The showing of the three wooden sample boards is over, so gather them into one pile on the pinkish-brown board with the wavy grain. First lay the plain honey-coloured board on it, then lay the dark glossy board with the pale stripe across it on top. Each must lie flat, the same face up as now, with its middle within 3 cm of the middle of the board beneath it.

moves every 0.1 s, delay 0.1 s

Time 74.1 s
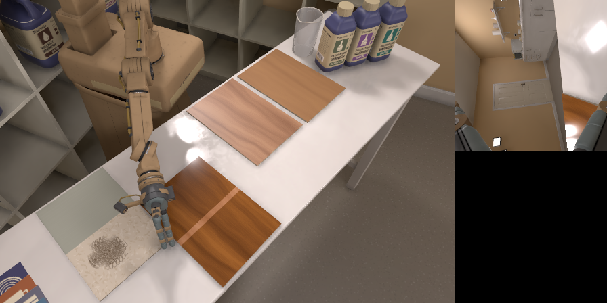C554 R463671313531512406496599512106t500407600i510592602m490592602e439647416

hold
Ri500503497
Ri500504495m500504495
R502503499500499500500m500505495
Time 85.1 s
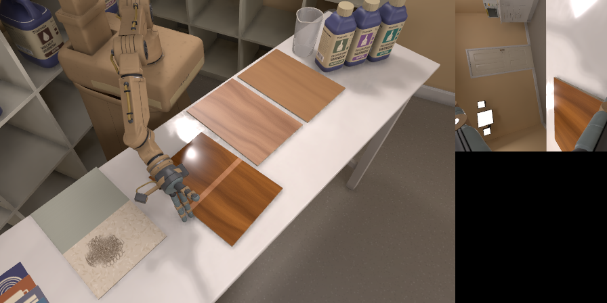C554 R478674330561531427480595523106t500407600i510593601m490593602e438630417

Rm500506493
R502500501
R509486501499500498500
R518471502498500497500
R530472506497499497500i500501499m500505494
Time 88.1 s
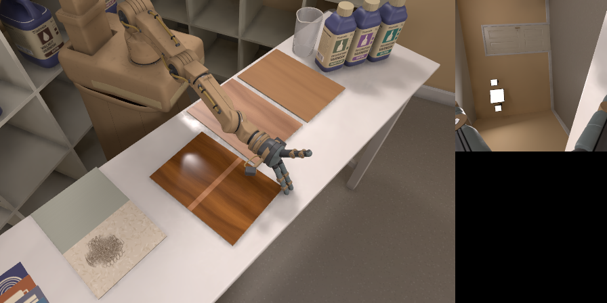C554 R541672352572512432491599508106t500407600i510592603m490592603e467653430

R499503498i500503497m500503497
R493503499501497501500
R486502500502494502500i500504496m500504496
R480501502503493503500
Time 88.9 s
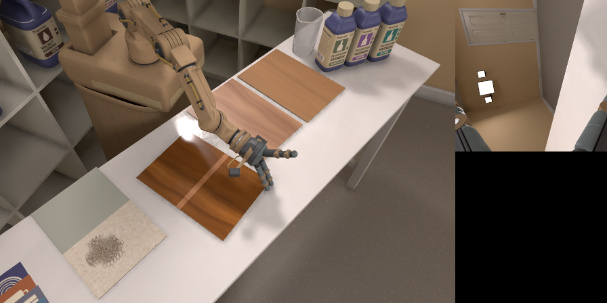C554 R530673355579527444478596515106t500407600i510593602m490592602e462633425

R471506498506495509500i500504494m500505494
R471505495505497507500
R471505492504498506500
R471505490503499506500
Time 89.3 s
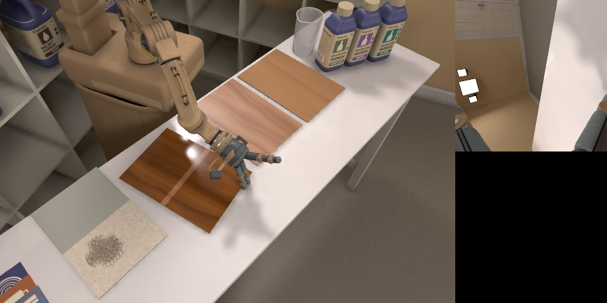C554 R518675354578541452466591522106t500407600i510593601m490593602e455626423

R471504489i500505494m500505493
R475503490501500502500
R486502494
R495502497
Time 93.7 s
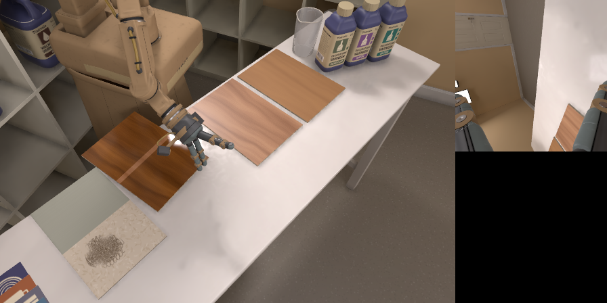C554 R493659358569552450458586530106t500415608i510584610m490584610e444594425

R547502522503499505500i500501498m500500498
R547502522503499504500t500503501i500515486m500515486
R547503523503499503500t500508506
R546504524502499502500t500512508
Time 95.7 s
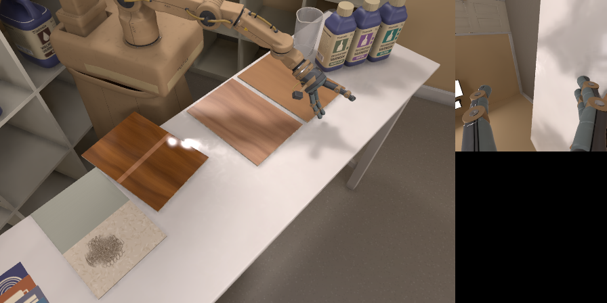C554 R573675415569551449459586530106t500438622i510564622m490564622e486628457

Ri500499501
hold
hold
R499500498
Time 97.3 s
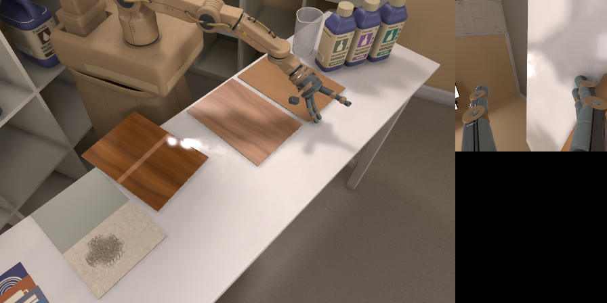C554 R571681415568553449457585531106t500436622i510562623m490561623e485631457

hold
R498500507501504500500
R496500516501507500500i500502500m500502499
R499499523500505500500m500503499
R503499526m500504499
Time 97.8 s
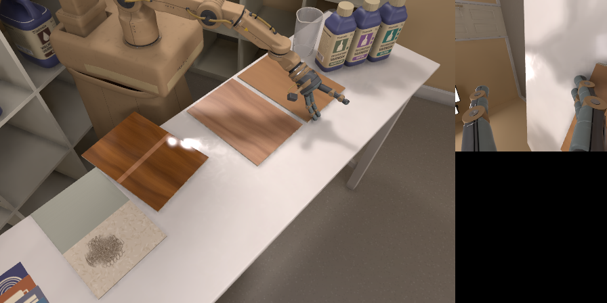C554 R570681418565553446459585534106t500436622i510561624m490560624e486628460

R503500527500498500500i500502499
R500501526500496500500m500503499
R495501525502498502500m500504498
R492501524504501504500
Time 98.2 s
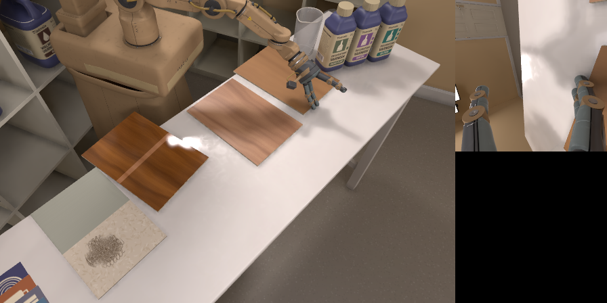C554 R571681430566553446459585533106t500436622i510562624m490561624e488625466

R491502521505503506500
R491502518506504506500m500505498
R492501516503506503500m500505498
R493500514499508499500
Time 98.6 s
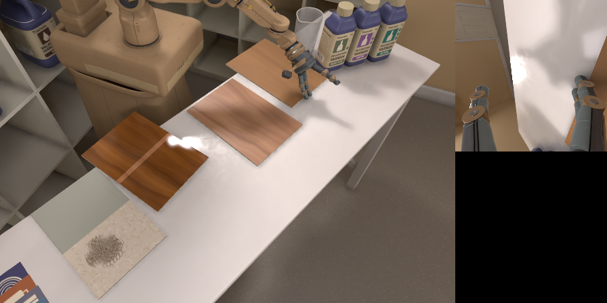C554 R568681440560561448454579540106t500436622i510562624m490562624e488619471

R496500508499506498500i500502499
hold
Rm500505497
hold
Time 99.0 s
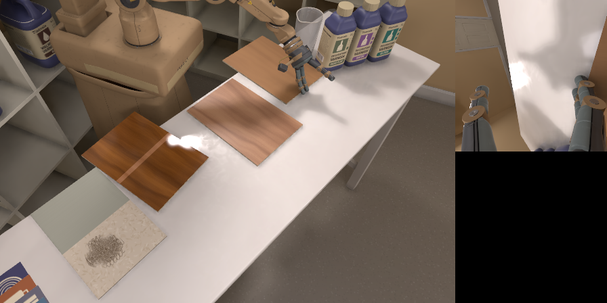C554 R566681444556560443458580543106t500436622i510562623m490562624e488620475

R500498499
R504489499499499499500i500503499
R508480499498498498500i500501500m500505498
R506484499498498498500i500499500m500499501
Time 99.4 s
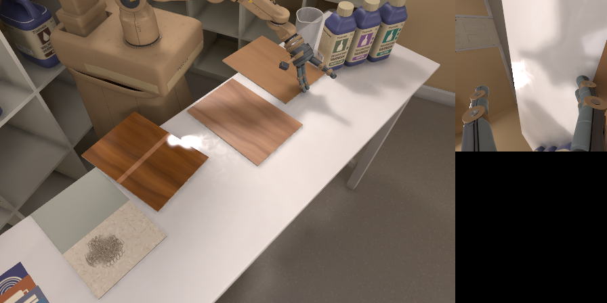C554 R567678444557559443458581541106t500436622i510564623m490566621e488619475

Rm500497502
Rm500496502
hold
Rt500502500i500497500m500497500
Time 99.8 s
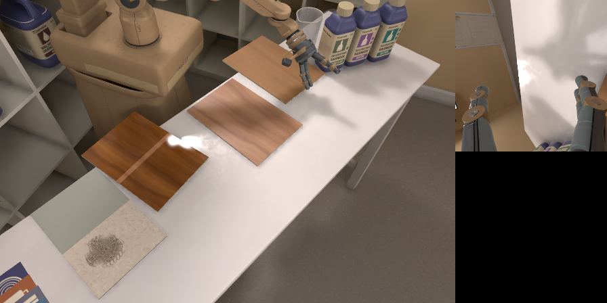C554 R568675444559558443458582540106t500436622i510563623m490563623e488617475

Rt500498499i500495501m500496501
Rt500512504i500494501m500495501
Rt500524507i500493501m500494501
Rt500526506i500494500
Rt500529502i500494500m500495500
Rt500529499i500494500m500495500
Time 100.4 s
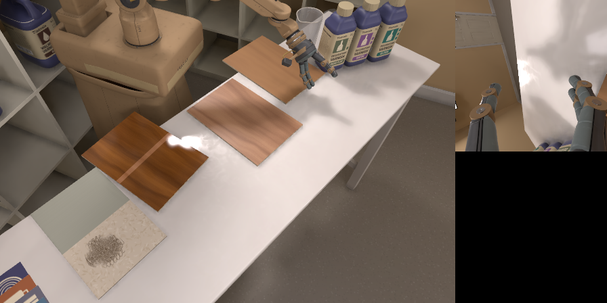C554 R568675444559558443459582540085t500456628i510554624m490556624e488617475

Rt500528497i500493500m500494500
Rt500527493i500493500m500494500
Rt500526489i500495499m500494499
Rt500521488m500494499
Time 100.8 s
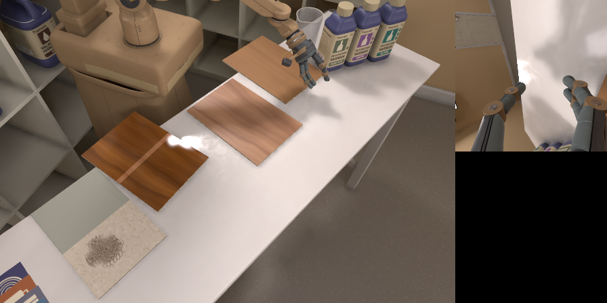C554 R568675444559557443459582540044t500489626i510546624m490549624e488617475

Rt500515487
Rt500511488
R498499502t500507489m500499500
R488497517499502499500
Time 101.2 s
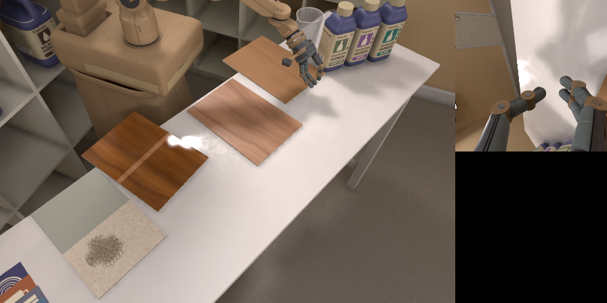C554 R568675444559557443459582540017t500512611i510543623m490544623e488617475

R476496534498503498500t500502495
R470496541498503497500t500501497
R468497541498503497500t500501497
R468497540497502498500t500501496
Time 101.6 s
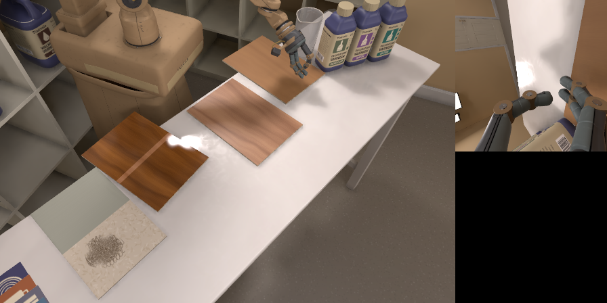C554 R560674456559554440462584539012t500516603i510543623m490543623e486609483

R467498539497502498500
R466499539497502497500
R466500539497502497500
R465501538496501497500t500500499
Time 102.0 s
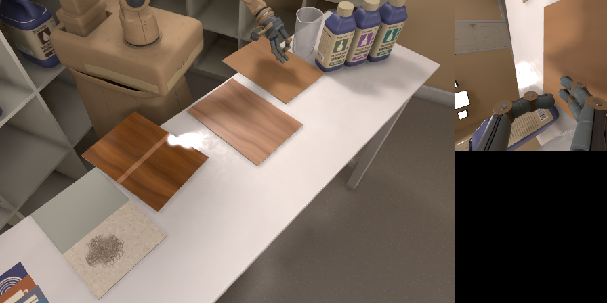C554 R545673474559549436467587536011t500517599i510543623m490543623e480604496

R464502537496501497500t500500497
R464503536496501497500
R464504536496501497500t500500497
R464506535496500497500
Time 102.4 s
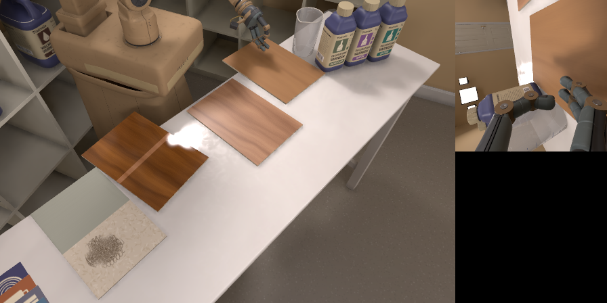C554 R530673491561541432472591530011t500517596i510543623m490543623e472606509

R464509535496500496500
R464513533495500495500
R466519529494499495500t500500501
R479531515494499495500
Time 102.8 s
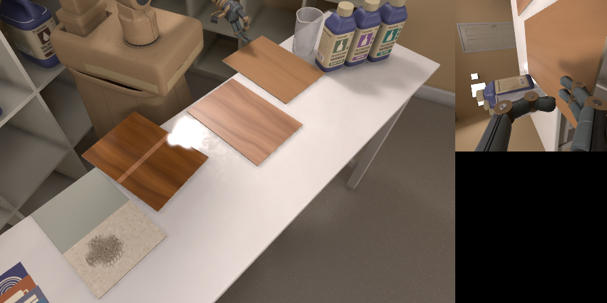C554 R514677507564532430479595524011t500517595i510543623m490543623e461614521

R493538500494499495500t500500501
R500526495496499497500t500500501
Rt500500502
Rt500500501
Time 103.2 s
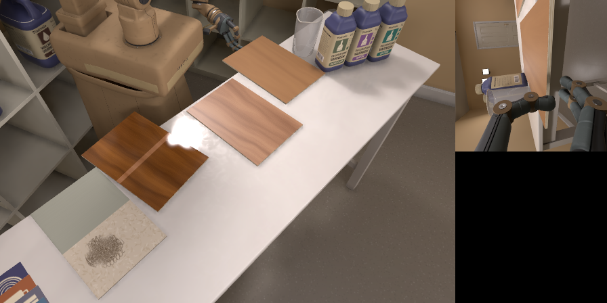C554 R509689510567520428486598515011t500518596i510543623m490543623e457634523

Rt500500499
Rt500500498
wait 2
R501500498
hold
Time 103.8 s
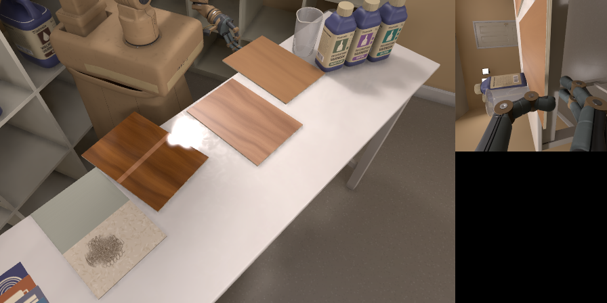C554 R509689510567521429485598515011t500518595i510543623m490543623e457633523

hold
Rt500500501
hold
R504500495t500500501
R510500488t500500501
R513499484
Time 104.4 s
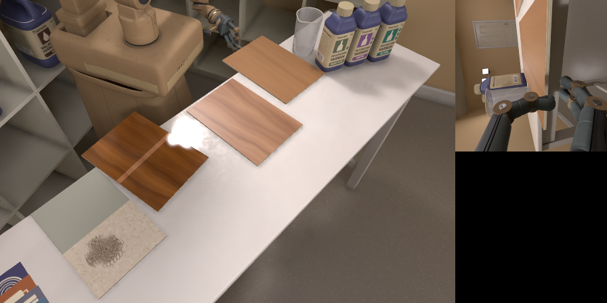C554 R510689510567521429485598515011t500518596i510543623m490543623e457633523

R514499482t500500499
R515500482t500500498
R515500483
R511500487
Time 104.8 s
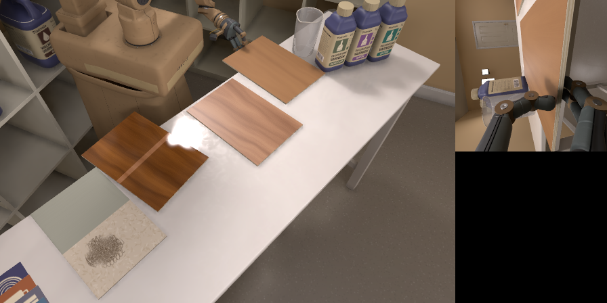C554 R516689503567521429485598515011t500518596i510543623m490543623e463631520

hold
hold
Rt500500501
hold
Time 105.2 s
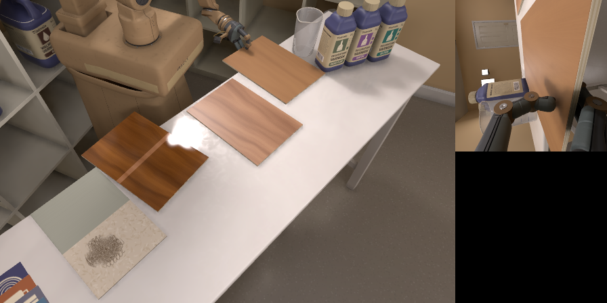C554 R519689500567521429485598515011t500518595i510543623m490543623e465631519

R500500498t500500501i500484500m500484500
Rt500500502i500485501m500484501
Ri500486501m500485501
Rt500500501i500487500m500487500
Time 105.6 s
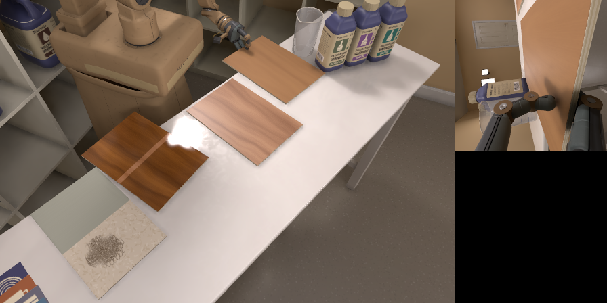C554 R519689500567521429485598515000t500517597i510532624m490532624e465631519

Rt500499498i500486500m500485499
Rt500497499i500487499
Rt500496500m500487498
Rt500498498
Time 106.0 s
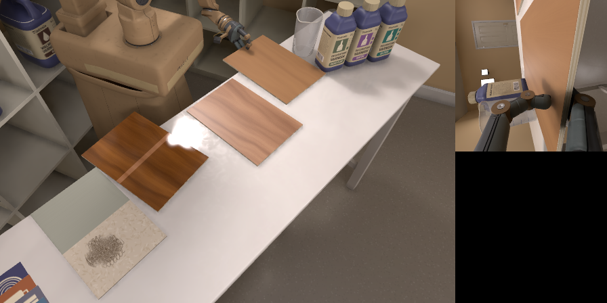C554 R519690500567521429485598515000t500513598i510527625m490527625e465631519

Rt500501496
Rt500504494
R500499499
hold
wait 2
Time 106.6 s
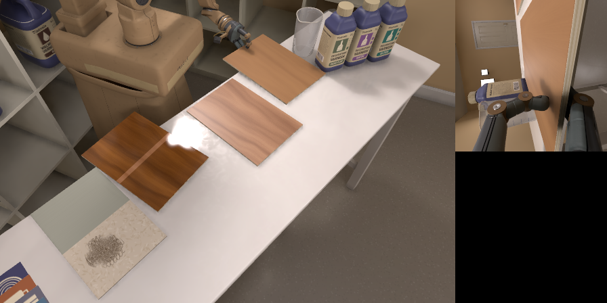C554 R519689500567521429485598515000t500512596i510526625m490525625e465631519

R503493498
R506486497
R506483496
R506484497
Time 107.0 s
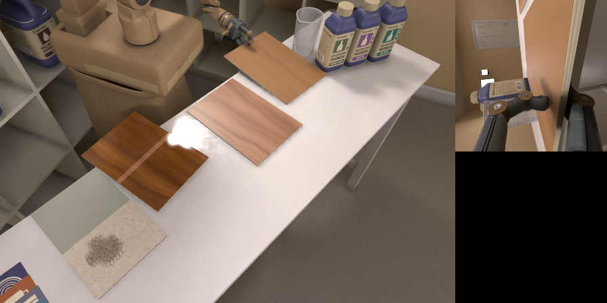C554 R520686499567522429485598515001t500511596i510526625m490526625e466628518

R504490498
Rt500504495
hold
hold
R500493499498500498500
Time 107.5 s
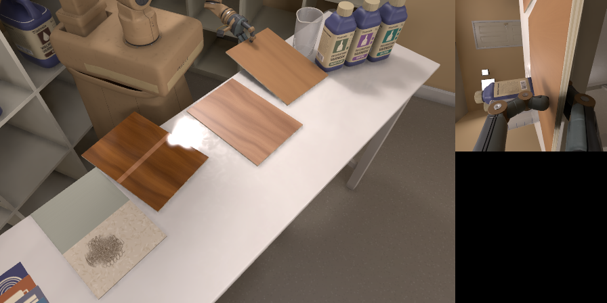C554 R521682499567522429485598515002t500511597i510527625m490527625e467624518

R500486499497500497500
R499484499497500496500
R500485499
R500490498498500498500
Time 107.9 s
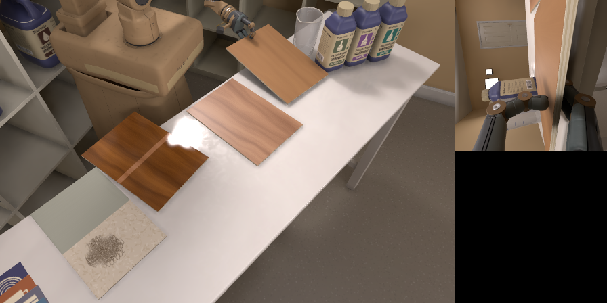C554 R521678499567518428488598513003t500511597i510529625m490528625e466621518

hold
hold
hold
R495494478499504499500
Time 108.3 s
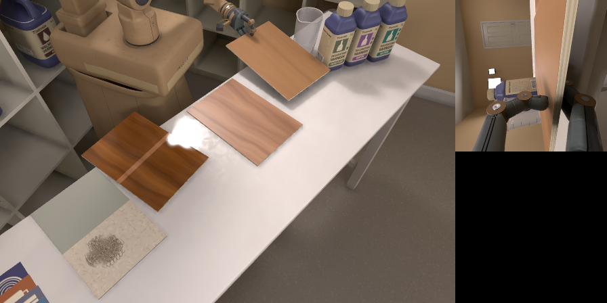C554 R521675499567516428489599512004t500510597i510529625m490528625e466620518

R490489458499509499500
R488486452500512499500
R487485452500514500500
R486486452500515500500
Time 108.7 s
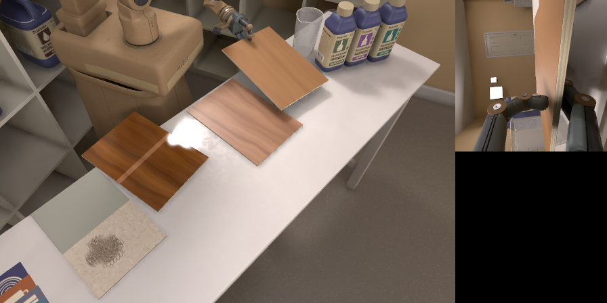C554 R518672485559516421491599513004t500511597i510529625m490529625e470613514

R485490452500516500500
R485497451501517500500
R484503451502517500500
R485509453503517500500
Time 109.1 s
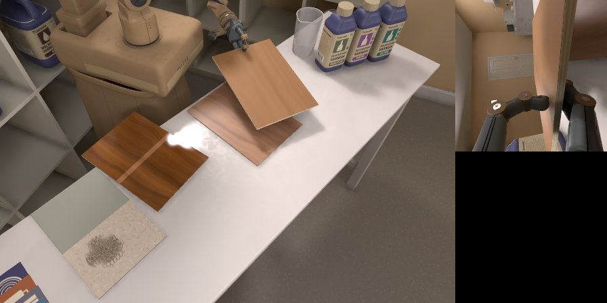C554 R511668464540518410493598516003t500511596i510529625m490529625e476607505

R486514457503515501500
R491517473503509501500
R496519490504504501500
R499519498504501500500
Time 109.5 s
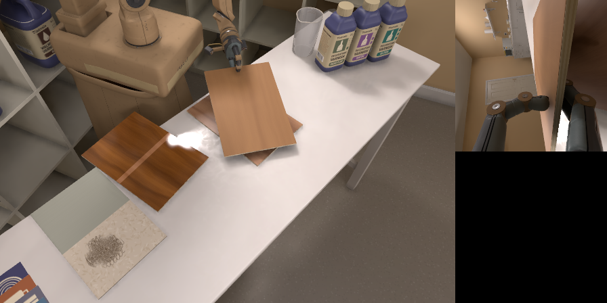C554 R506674447521523405495597522003t500511596i510529625m490529625e482609495

R499518499503500500500
R499518499503500501500
R500517499504500501500
R500511499
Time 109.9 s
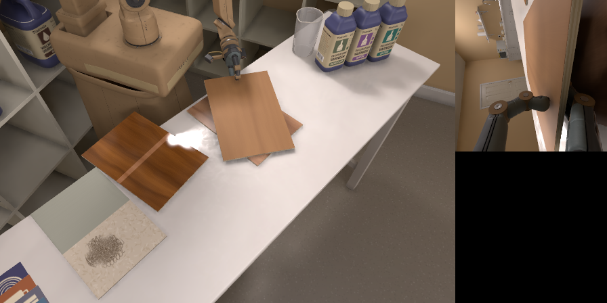C554 R505682446520528406494596528000t500512596i510526625m490526625e483614495

hold
hold
Rt500502498
R500500499500500500500i500495499m500494499
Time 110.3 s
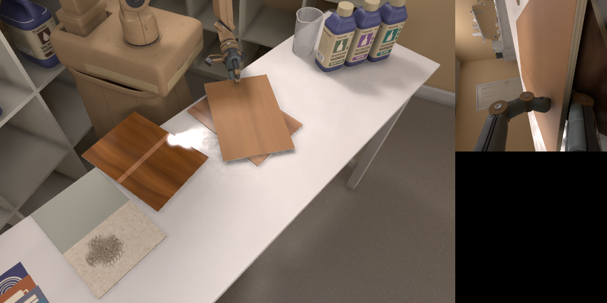C554 R505685446520531407494595530000t500513594i510525625m490525625e483615495

Rt500501500i500498500m500498500
Rt500499500i500501500m500501500
Ri500502500m500502500
Rt500498501i500503500m500502500
Rt500497501i500504500m500503500
R500500499t500490511i500506499m500506499
Rt500479520i500509498m500509498
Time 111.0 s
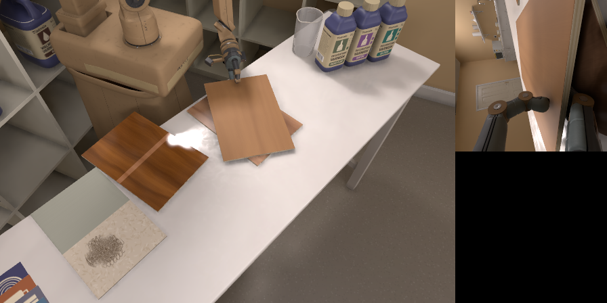C554 R505685446520531407494595530001t500511595i510526625m490526625e484615495

Rt500478522i500509498m500509498
Rt500476516i500510498m500510498
Rt500483509i500510499m500510499
Rt500488503i500511499m500511499
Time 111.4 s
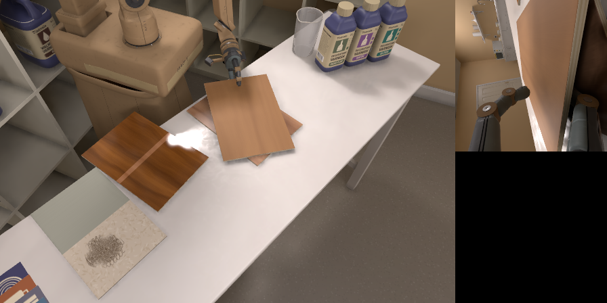C554 R505685446520531407494595530025t500488618i510527623m490527623e484615494

Rt500494501i500511500m500511500
Rt500497501i500511500m500511500
Ri500512500m500512500
Rt500499500
R500502500501500501500i500513500m500513500
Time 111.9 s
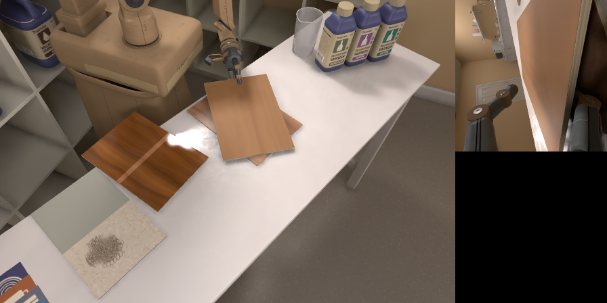C554 R505684446520531407494595530038t500476622i510528622m490529622e483615494

R500502501507500502500
R500502502514500503500i500513500m500513500
R500503502517500504500
R499503503516500504500i500511500m500511500
